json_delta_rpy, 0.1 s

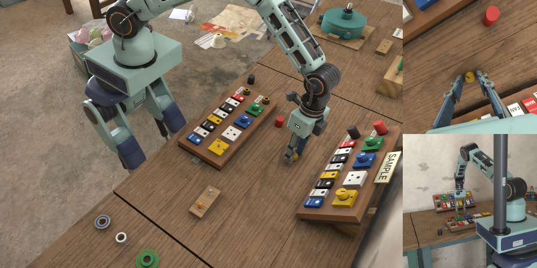R 631 64 28, 0 0 -100, 20 98 0, 40. Base. Camera 770 -602 777, -41 54 -74, 79 61 2

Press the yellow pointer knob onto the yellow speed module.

{"arm": {"rotation": {"roll": -0.4, "pitch": -0.3, "yaw": 0.5}, "grip": 0.10}}
